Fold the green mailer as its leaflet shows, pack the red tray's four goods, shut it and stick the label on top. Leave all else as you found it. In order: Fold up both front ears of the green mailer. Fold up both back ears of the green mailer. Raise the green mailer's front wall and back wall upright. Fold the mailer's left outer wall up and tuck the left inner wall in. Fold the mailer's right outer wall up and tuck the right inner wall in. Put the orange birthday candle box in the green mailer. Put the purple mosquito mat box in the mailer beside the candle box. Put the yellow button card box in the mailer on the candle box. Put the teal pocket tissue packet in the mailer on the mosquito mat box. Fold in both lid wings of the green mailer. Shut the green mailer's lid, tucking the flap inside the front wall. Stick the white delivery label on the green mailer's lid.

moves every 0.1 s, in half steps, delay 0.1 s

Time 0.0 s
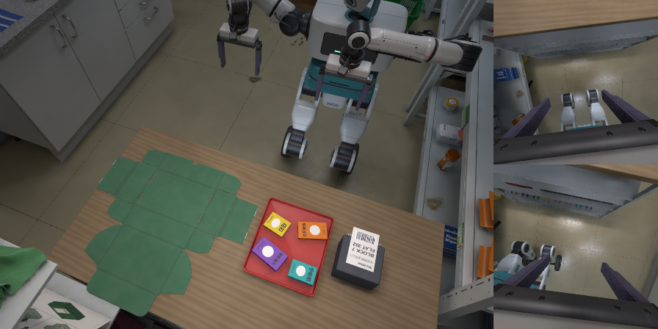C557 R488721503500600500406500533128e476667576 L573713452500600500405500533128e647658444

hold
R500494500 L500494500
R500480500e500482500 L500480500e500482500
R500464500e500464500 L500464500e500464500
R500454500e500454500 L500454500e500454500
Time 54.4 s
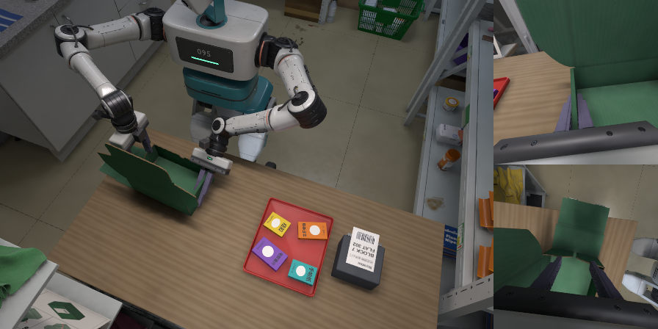C557 R407735407500600498537502593069e361663466 L453750373465559427409498542009e536669403

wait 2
R499538510504500500507 L506512490
L504492491
R499536510 L504486491
hold
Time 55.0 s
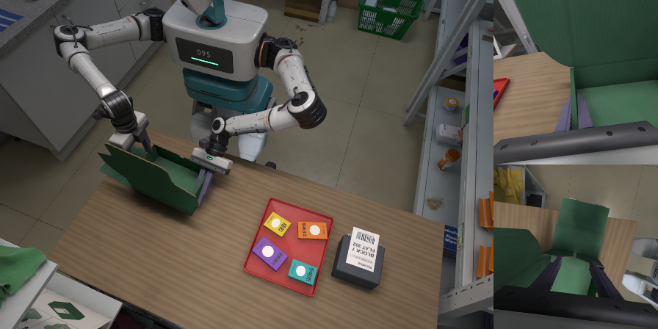C557 R407735407499600498537502593074e361663467 L453748373466559426409501542009e535667403

hold
hold
hold
L505510488501486502506
L505520488
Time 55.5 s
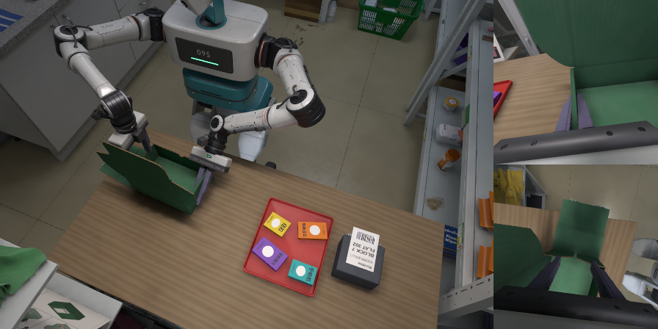C557 R407735407499600498537502593074e361663466 L453748373467559426409501542009e535667403

L507526487
L507528487
L507534487499486494506
L508542486
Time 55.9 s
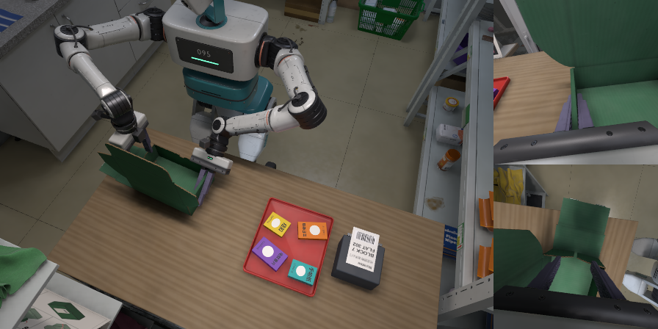C557 R407735406500600498538502593074e361663466 L454750373465559427409498542009e536669403

hold
R500536512 L507542487498488497506
R501536511
L508540486497488495500
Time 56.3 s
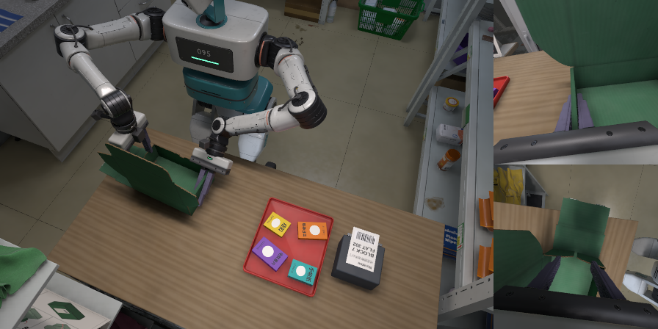C557 R407735407500600498538502593074e361663466 L454750373465559427409498542010e536669403

hold
hold
L506540485497488495490
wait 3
L508538486
hold
hold
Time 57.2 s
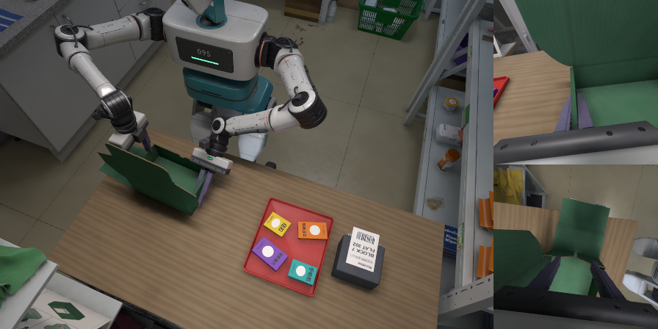C557 R407735407500600498538502593075e361663466 L454750373465559427409498542009e536669403

R499536507 L504520491497494495510
R497536504 L503504496497502495506
L501496497498502497500e509506500
R497536504504498500500 L497488495e513510499
L494484485e510500501
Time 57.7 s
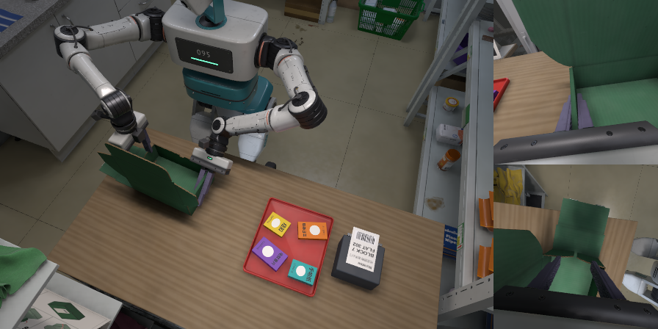C557 R407735407500600498538502593075e361663466 L454750373465559427410500543014e537669403

L490486478e501492502
L486490471e494490501
L485498469
L491502480
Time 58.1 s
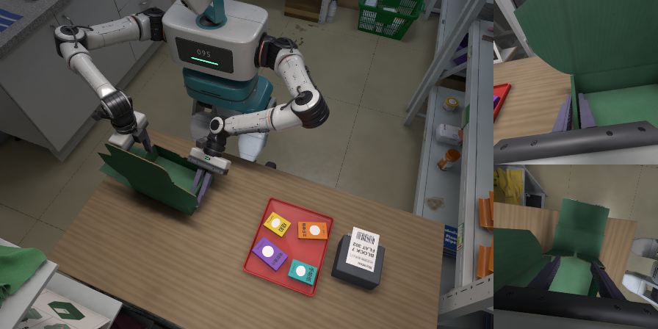C557 R407735407500600499538501593075e361663466 L452746369465559427410500543015e538668403

L497504490
hold
L500504496500500500485
hold
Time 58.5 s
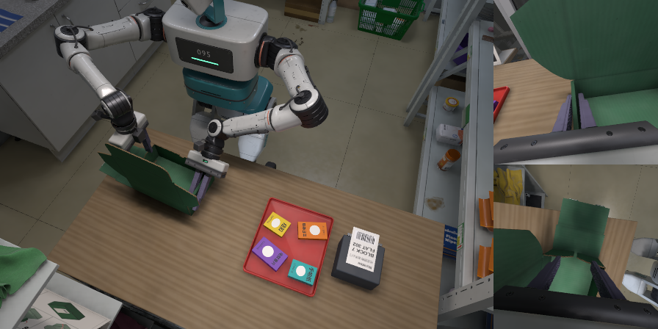C557 R407735407499600499538501593075e361663466 L451746367465559427410500543015e537668403

hold
hold
hold
L500504496
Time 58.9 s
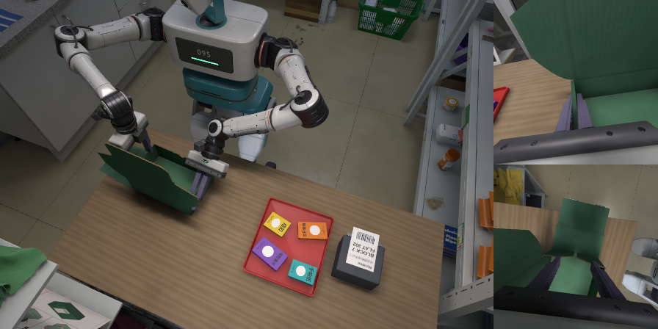C557 R407735407499600499538501593075e361663466 L451746367465559427410500544008e538668403

hold
hold
L502512495500498500505
L503520494
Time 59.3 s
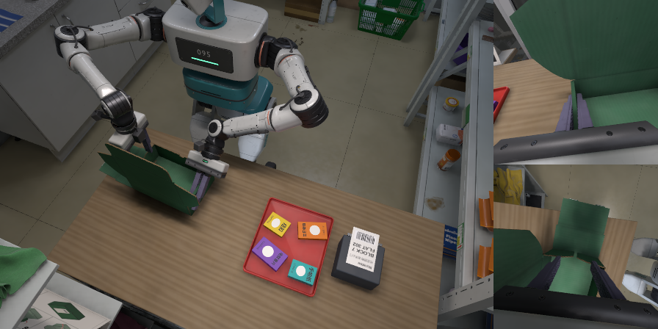C557 R407735407500600499538501593075e361663466 L451746367465559427410500544008e538668403

L505528493
L507536492
L507544492
L508552493
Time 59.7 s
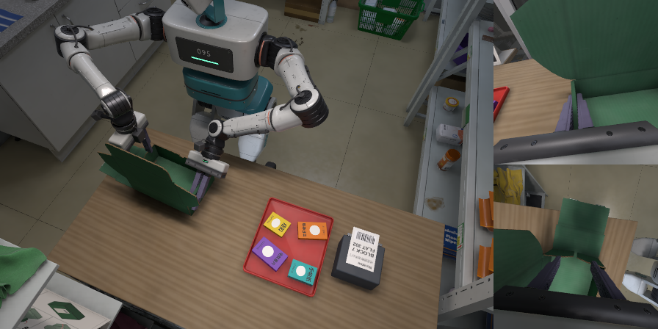C557 R407735407500600498538502593075e361663466 L451746367465558427410500544009e538669403

L509558492502500499505
L509562492
L510560494
hold
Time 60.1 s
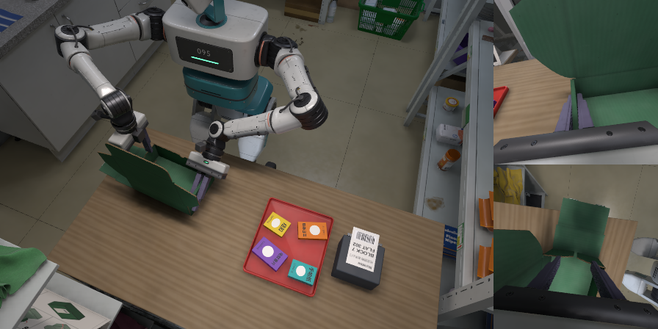C557 R407735407500600499538501593075e361663466 L451748367464558427410500544010e538671403

L509550491499500498505
hold
hold
R491502509504506500509 L508540489
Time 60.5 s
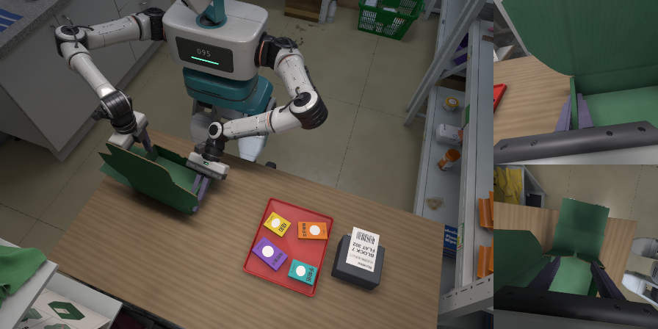C557 R407735407500600499538501593075e361664466 L451749368465560428410500544010e537670403

R478474519503512501500 L508538489
R453470526500510500500
R428486536
R415504541
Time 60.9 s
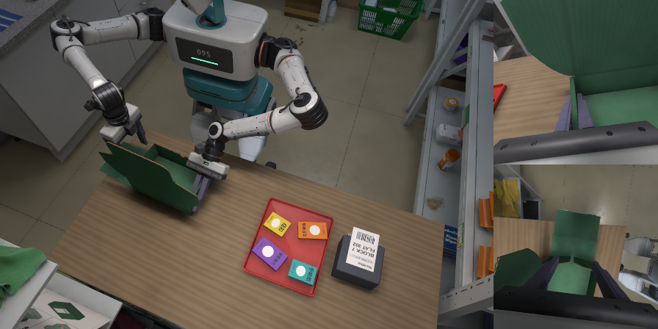C557 R397731414500600500544500590084e354662474 L451749367465560428410500544009e538670403

R415512541e451506569 L509536491
R419526536
R423540530
R425552526
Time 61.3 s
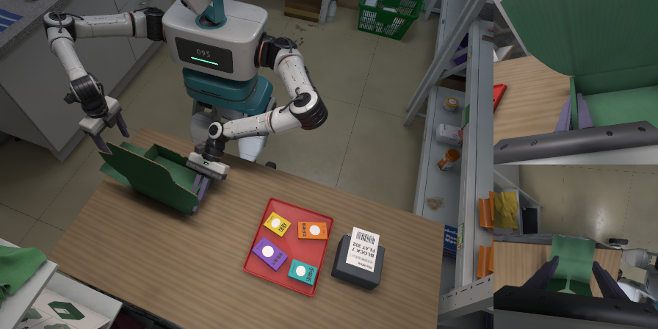C557 R379736422500600500543500590084e344666488 L451749367465560428410500544009e538670403

R429558521
R441560517
R456558511
R477556504
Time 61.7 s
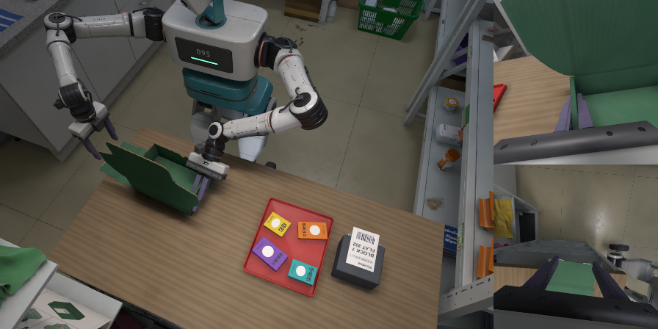C557 R366748427500600500543500590084e340672496 L451749367465560428410500544009e538670403

R495552498
R500532496
R500512496
hold
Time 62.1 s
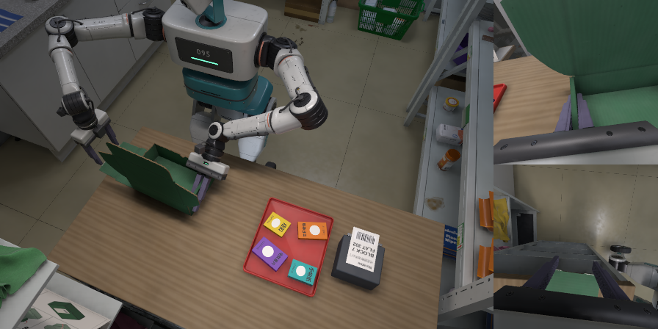C557 R365754427500600500543500590084e339675495 L451749367465560428410500544009e538670403

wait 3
R503502496
Re502492499
hold
R500502496
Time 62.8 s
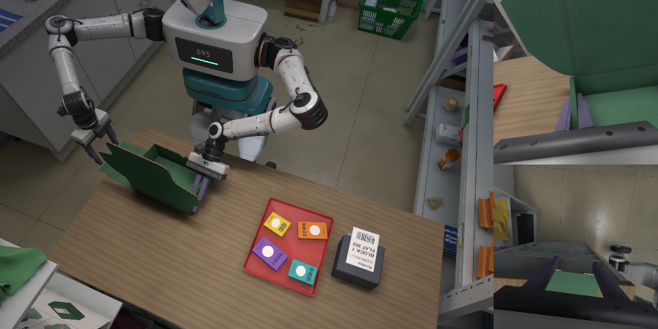C557 R366754427500600500543500590084e339674495 L451749367465560428410500544009e538670403

R500502496
hold
R505502493
R514502488
R517502486
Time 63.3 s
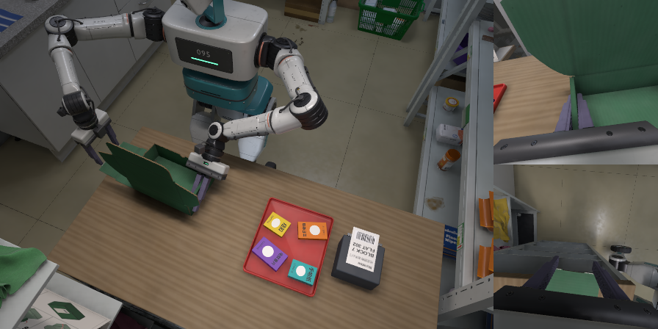C557 R366754426500600500543500590084e340674495 L451749367465560428410500544009e538670403

R517504486
R518502488
hold
R511498491 L503536496
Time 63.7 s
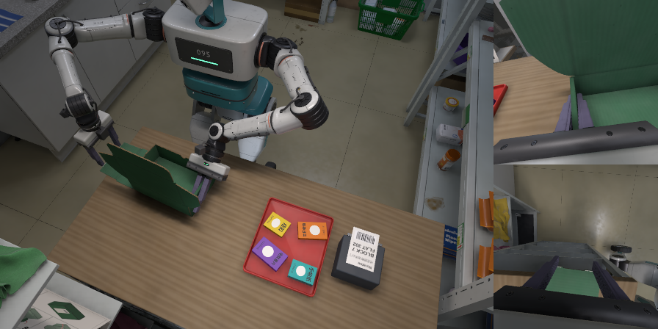C557 R368754425499600501544500590084e341674492 L452749367465560428410500544009e538670403

R511492491498498497500
R511486491
R511484491
R513482490
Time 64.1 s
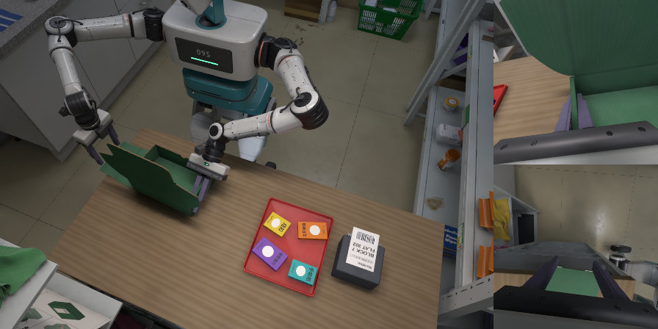C557 R368752425499600501544500590084e341673492 L452749367465560428410500544009e538670403

R513478490
R515472489
R518470488
R520470487
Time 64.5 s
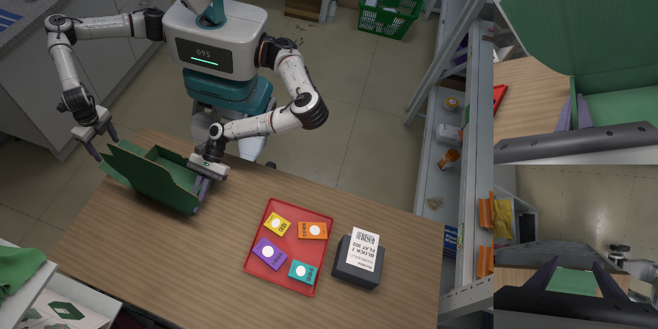C557 R369746425499600501544500590084e341671492 L452749367465560428410500544009e538670403

R523468485
R527468483
R531470482
R522492486
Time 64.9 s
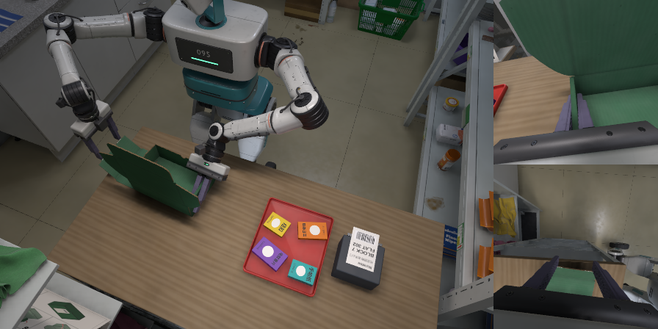C557 R374739422500600500544500590084e343668490 L452749367465560428410500544009e538670403

R508526493
R499538498
R501528497
hold
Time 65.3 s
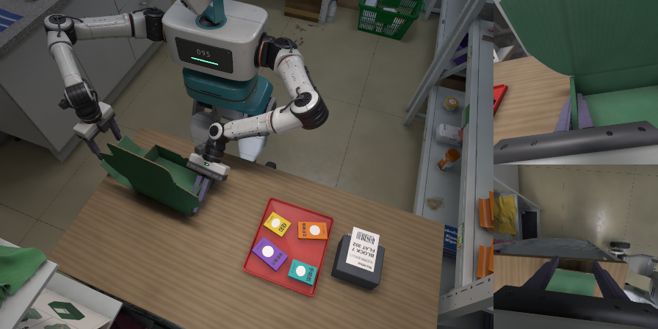C557 R375742422500600500544500590084e343669489 L452749367465560428410500544009e538670403

hold
hold
R519526489e507498484
R535544480
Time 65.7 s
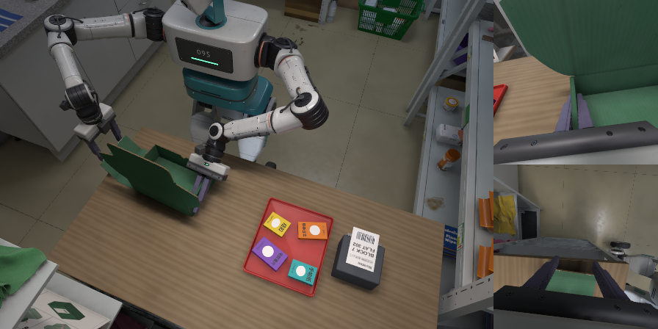C557 R375743422500600499544501590084e343669489 L452749367465560428410500544009e538670403

R546544476
R545534477
R533524481
R522502486
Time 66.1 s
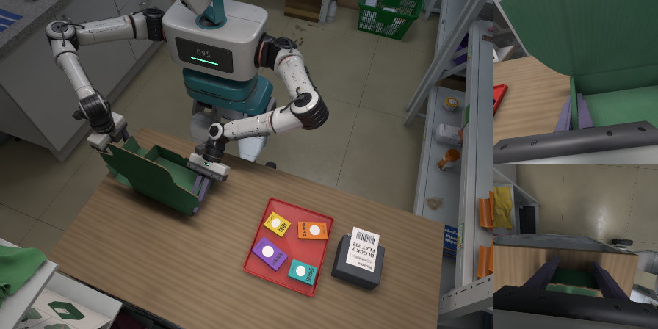C557 R385750417500600500543500590084e347671481 L452749367465560428410500544009e538670403

R515486489
R513472490500498500500
R516464488492494502500
R518464488485488506500
